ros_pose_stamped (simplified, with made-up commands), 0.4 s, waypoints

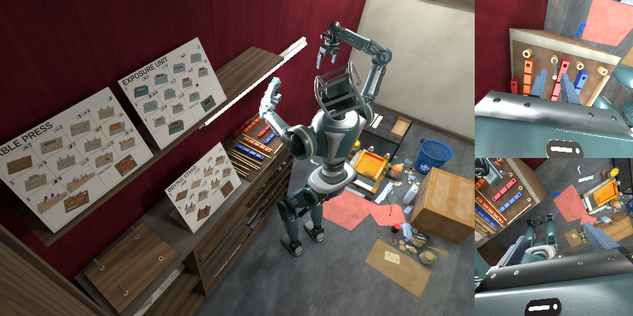R 372 -238 498, 0 0 -100, 0 -100 0, 110. L 570 -22 134, 1 -1 -100, -94 -34 0, 28. Base. Camera -686 1058 1430, 57 -36 -74, -54 -84 -1
right_pose: {position: {x: 0.3721, y: -0.2382, z: 0.4979}, orientation: {x: -1.000, y: 0.000, z: 0.000, w: 0.000}}
right_gripper: {position: 0.1100}
left_pose: {position: {x: 0.5702, y: -0.0217, z: 0.1341}, orientation: {x: 0.818, y: -0.575, z: 0.004, w: 0.001}}
left_gripper: {position: 0.0279}
base: {forward: 0.0000, left: 0.0000, turn_left: 0.000}

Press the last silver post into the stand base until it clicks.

left_pose: {position: {x: 0.5703, y: -0.0214, z: 0.0904}, orientation: {x: 0.818, y: -0.574, z: 0.007, w: 0.001}}
base: {forward: 0.0000, left: 0.0002, turn_left: 0.000}
